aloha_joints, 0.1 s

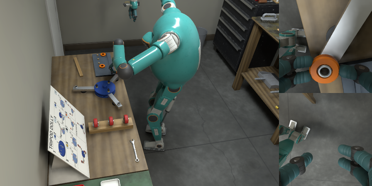R joints 70 96 -41 131 -69 96 -62, 307 -310 209, 0 0 -100, 47 -88 0, 40, tips 0 -29 145, 12 28 146, -12 28 146. L joints 62 62 -59 129 -103 92 83, 329 190 27, -1 1 -100, 99 10 -1, 34, tips 0 26 129, 12 -24 130, -12 -25 130. Torso joints 484. Base. Camera 46 1694 1187, 6 -75 -66, -99 -13 5
[1.077, 1.090, -1.029, 2.258, -1.793, 1.611, 1.455, 0.27, 0.000, 0.026, 0.129, 0.012, -0.024, 0.130, -0.012, -0.025, 0.130, 1.223, 1.681, -0.719, 2.282, -1.204, 1.669, -1.084, 0.31, 0.000, -0.029, 0.145, 0.012, 0.028, 0.146, -0.012, 0.028, 0.146, 0.484, 0.000, 0.000, 0.000]

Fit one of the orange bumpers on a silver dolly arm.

[1.079, 1.088, -1.030, 2.257, -1.793, 1.613, 1.455, 0.27, 0.000, 0.027, 0.129, 0.012, -0.025, 0.130, -0.012, -0.026, 0.130, 1.224, 1.682, -0.718, 2.282, -1.203, 1.669, -1.084, 0.31, 0.000, -0.029, 0.145, 0.012, 0.027, 0.146, -0.012, 0.028, 0.146, 0.484, 0.000, 0.000, 0.000]
